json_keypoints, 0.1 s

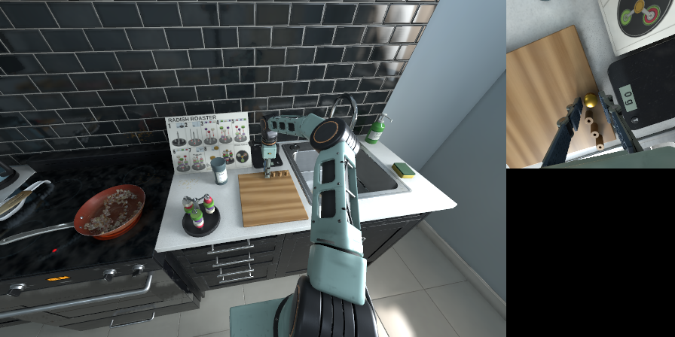R 668 -45 36, 0 0 -100, 100 -10 0, 40. Base. Camera 3 123 671, 74 -11 -67, -14 -99 0
{"arm": {"points": [668.2, -45.0, 156.0, 638.5, -41.8, 36.0, 698.2, -47.7, 36.0]}, "base": [0.0, 0.0, 0.000]}

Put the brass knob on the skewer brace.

{"arm": {"points": [668.3, -45.1, 155.8, 649.5, -42.8, 35.8, 687.2, -46.9, 35.8]}, "base": [-0.1, -0.1, 0.000]}
